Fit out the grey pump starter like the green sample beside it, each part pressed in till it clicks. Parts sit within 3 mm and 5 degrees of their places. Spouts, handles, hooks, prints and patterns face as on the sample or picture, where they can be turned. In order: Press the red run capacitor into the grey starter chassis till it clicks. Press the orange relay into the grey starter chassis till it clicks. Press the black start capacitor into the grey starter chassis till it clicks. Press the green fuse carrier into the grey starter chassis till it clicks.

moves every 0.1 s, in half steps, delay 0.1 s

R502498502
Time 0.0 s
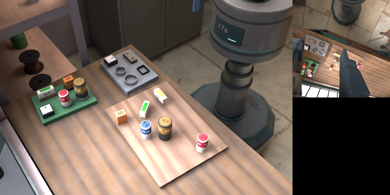C547 R535652483500600500566500425090e591537541

R503502493
R504510476
R505522450497494504500
R506534426495488507500
R509540410490480510500
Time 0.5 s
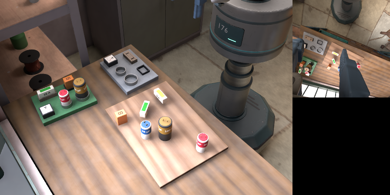C547 R536655475499600499568500426090e589538537

R510544406486472512460
R508542406481468513460
R507542408479466512472
R507542408479466512500
R509542408479466512500
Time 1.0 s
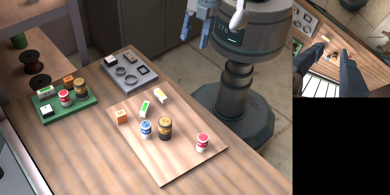C547 R537666453491599487583500444049e583542523

R509542410478466510500
R509544410476466510500
R508544414476468508500
R509542420478470506500
R505538430481472505500
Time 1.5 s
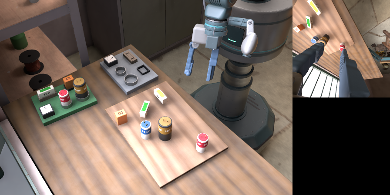C547 R540680427491593464596500473049e578550509

R503534440481476505500
R504534446483478503500
R506534448483478503500
R506542444484476501500
R506554436482476501500
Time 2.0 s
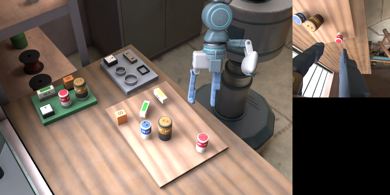C547 R542690411497586450600500495049e573559497

R505562440484478499500
R505564454488486500500
R503550474492492499500
R502536490
R498518498
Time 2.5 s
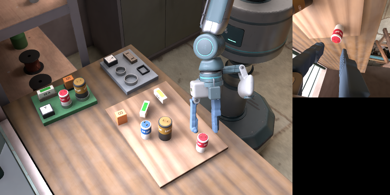C547 R543706398506581442600499509049e566574484

R500506502
hold
hold
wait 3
R501496504
R501494506
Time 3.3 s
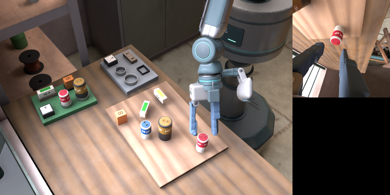C547 R543708398506581441600500509049e565576483

hold
hold
hold
R498504500498498502500
R494510497
R494520499
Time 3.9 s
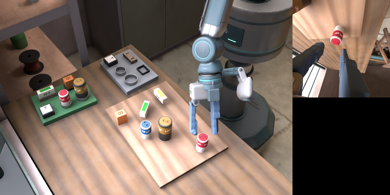C547 R543708398506581441600500509049e565576483

R498528502
R502538502
R502542502
R498536502
R495524503
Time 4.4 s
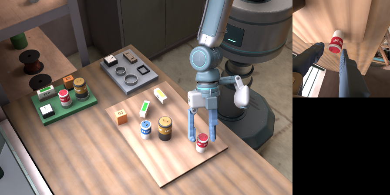C547 R542716397506580441600500510049e562583479

R497512504
hold
hold
R500496502500500500460
R500496502500500500460
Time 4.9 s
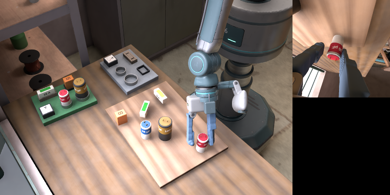C547 R542720397506580441600500510049e561586478

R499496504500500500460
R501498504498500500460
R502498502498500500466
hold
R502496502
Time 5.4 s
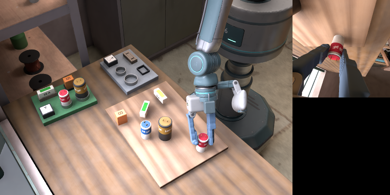C547 R541720397506580440600500510034e561586478

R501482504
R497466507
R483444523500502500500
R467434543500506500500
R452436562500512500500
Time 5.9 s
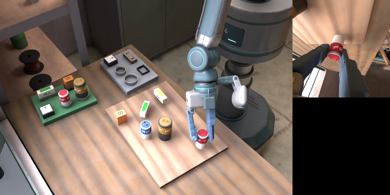C547 R540714399505580440600500509035e561581481

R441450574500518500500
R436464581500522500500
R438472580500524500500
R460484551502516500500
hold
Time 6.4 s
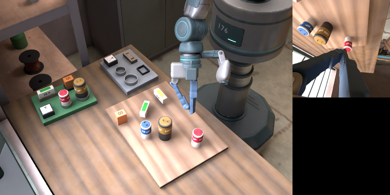C547 R525702417496580440600500493000e557569495

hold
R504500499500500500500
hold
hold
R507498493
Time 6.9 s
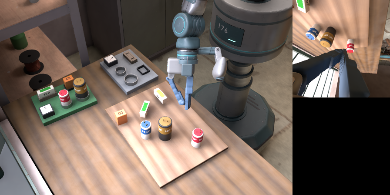C547 R523702419494580440600500490000e557568496

R516498483500500500540
R531500467500502500540
R541502453500504500540
R549506444500506500530
R550510442500506500500
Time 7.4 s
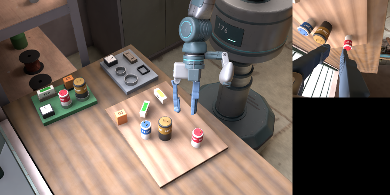C547 R529702413494580441599500489040e561569492

R541516453
R531520467500502500500
R517520485
R507516495
hold
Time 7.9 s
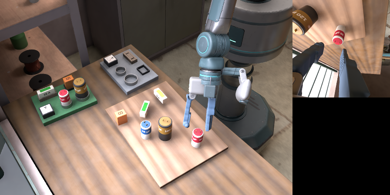C547 R538707401492581442599500486049e567574484

R502500502
hold
hold
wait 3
R500510502
R500524502500498502500
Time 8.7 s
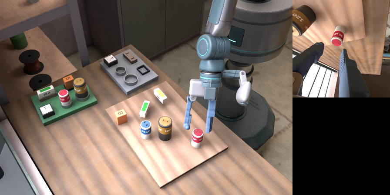C547 R538709401492581441599500486049e566575483

R499542504
R499548504
R499540504498500500500
R497526504
R497510504
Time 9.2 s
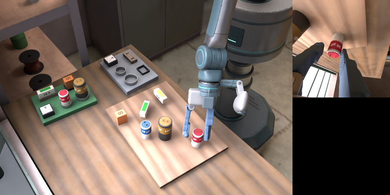C547 R538719401492580441599500487049e564582479

hold
hold
R502498502500500500460
R502498502500500500460
R500498502500500500460
R499498504500500500460
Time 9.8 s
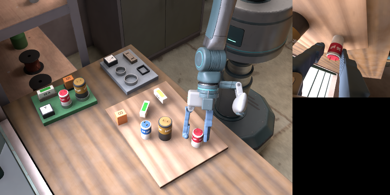C547 R537720401492580441599500487039e563584478

R501498504500500500466
hold
R502494502
R500480502
R495462507
R481442525500504498500
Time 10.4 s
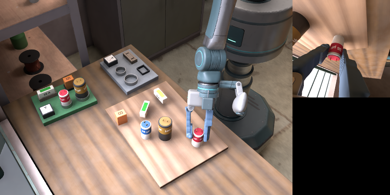C547 R537720401492580441599500487034e563583479

R467432545501510494500
R454438560508514491500
R446454569514516490500
R439466576517520495500
R433472583518524501500
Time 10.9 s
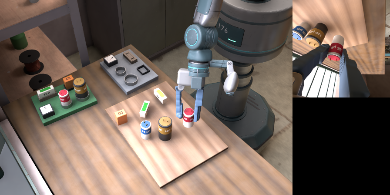C547 R528705413492584446597496478034e561571490

R428476588517528507500
R426480590514532511500
R425486594512532512500
R423490595512532514500
R425496598512532514500
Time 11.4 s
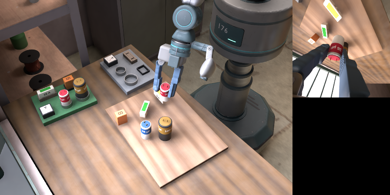C547 R509699434476589461589504454034e559563501

R427498596510532514500
R427502596508532514500
R425504596505530515500
R431508587499528516500
R439508576491524515500
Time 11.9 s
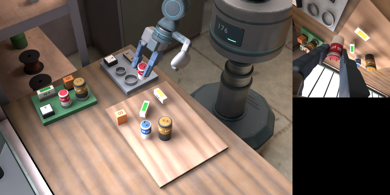C547 R489699459457587477572518433034e554562508

R447510565484520509500
R454510559479518504500
R454516559476518499500
R452524562474518495500
R454532559479516494500
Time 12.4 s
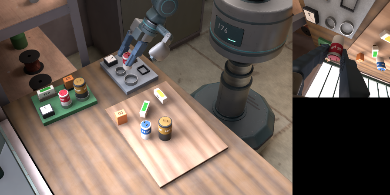C547 R474702476447581474556511418034e544565516

R462538548487512493500
R478534528494508497500
R492526513498504498500
R501514504
hold
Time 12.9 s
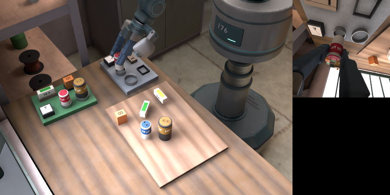C547 R466712486448580470549499413034e533572522

hold
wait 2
R502496498
R505496497
R505496497
hold
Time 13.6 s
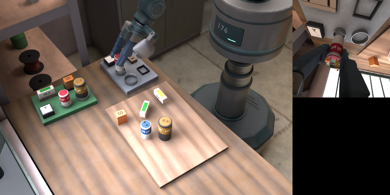C547 R466713486448580471549499413034e533573521

hold
R503500505502500500500
R504504509504498499500
R503506507
hold
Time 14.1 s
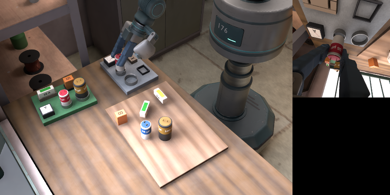C547 R466713487449581472549500413034e532573521

R502504500
R504506501
R504516501
R502522500
R500526500
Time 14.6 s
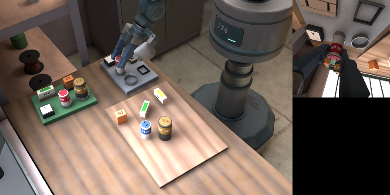C547 R466716487449581472549500413034e531575521

R500528498
R500526498
R499536496500500500500
R499538496
hold
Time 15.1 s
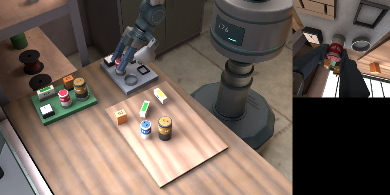C547 R466720487447580473548502413035e529579519

hold
R500528498
R500524498
R502510498
R503496496
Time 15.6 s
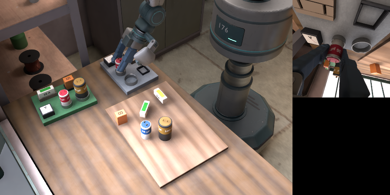C547 R466720487448581472549502413034e528579519

R505492497
hold
hold
R503494496498498500511
R503498496
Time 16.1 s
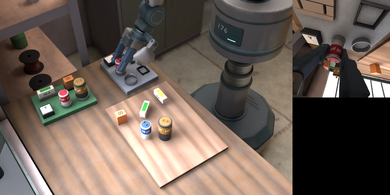C547 R466720487449581473549501413034e529578519

R505498495
R507494495
R505478495
R504462499
R503436496500498500500
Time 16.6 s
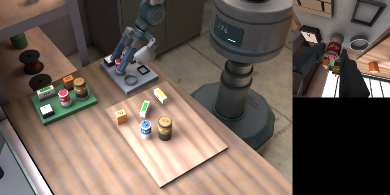C547 R467719486449581472549500413045e530577519

R504416491500492500500
R505420472500480500500
R508440459500468500500
R509462451500462500500
R509474451498462500504
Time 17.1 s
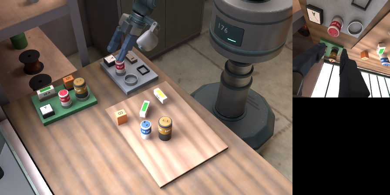C547 R467701480454581464563501422045e538566523

R511484451498462498500
R512490449500462498500
R514496450500460500500
R516500450500460500500
R515502452500462500500
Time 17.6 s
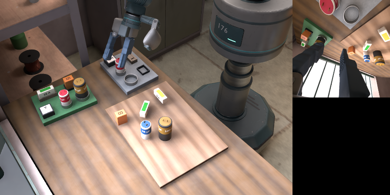C547 R469698468468581452584501445049e538566523

R513502452500462500500
R511504451498462498500
R511506453498462498500
R512510456500462500500
R512510456500462502500
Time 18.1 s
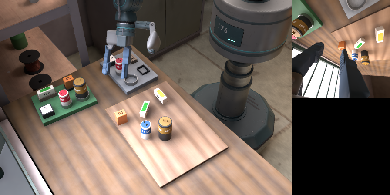C547 R472700454489581443598500480049e534573519

R511510455500462500500
R511512455500462500500
R510514457498462500500
R510516457498462500500
R510520459500462500500
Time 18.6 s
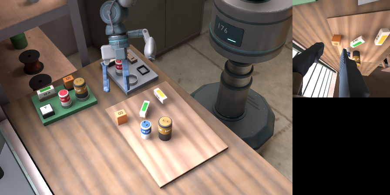C547 R474704442509581443599500515049e528583513

R510524457500464500500
R510530457500472500500
R509534463498478500500
R507530475498488500500
R505522487500494502500
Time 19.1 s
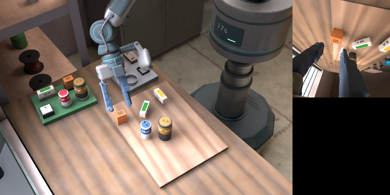C547 R476711432524582447592499540049e524598506

R503510494
hold
R502498500498502500500
hold
hold
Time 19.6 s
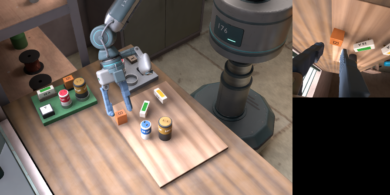C547 R476714430525581447591500542049e523602504

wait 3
R497502506500500502500
R493508507
R495518507498500502500
R500526502
R502528500
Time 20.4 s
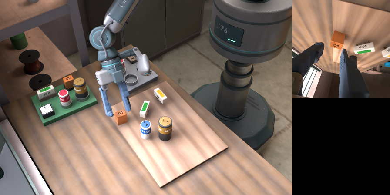C547 R475717431524581447591501542049e522603505

R502526498
R500520500
R498516500
hold
hold
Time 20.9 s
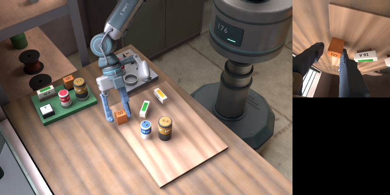C547 R474724431524581446591501542049e521609504

R502496500
R502498500500500500460
R502498500500500500460
R502498500500500500460
R502498500500500500490
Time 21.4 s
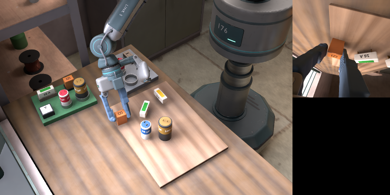C547 R474724430524581446591501542034e521609504

R504490501500500500490
R504474503500502500490
R506458513500508502500
R510444532500516502500
R514446545500526500500
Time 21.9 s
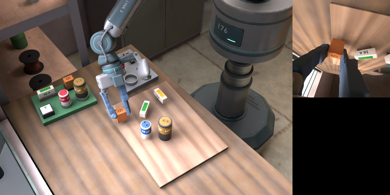C547 R474720431522581446592502540034e522605505

R515458548500532498500
R514476545500536498500
R514482545500536500500
R513486547500536500500
R515486548500538500500
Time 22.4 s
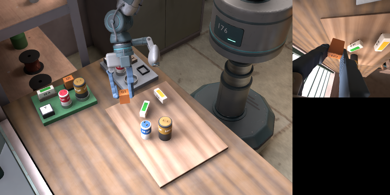C547 R478711443506581441599502512034e527586512

R515490548500538500500
R515492548500536500500
R513494549500536500500
R513494549500538500500
R515496550500538500500
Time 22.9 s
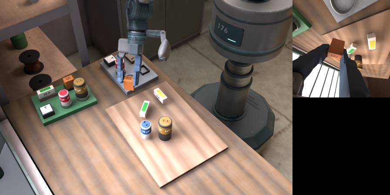C547 R481709456486580442598501478034e533575517

R515498550500538500500
R513498549500538500500
R513500549500538500500
R515502552500538500500
R515504552500538500500
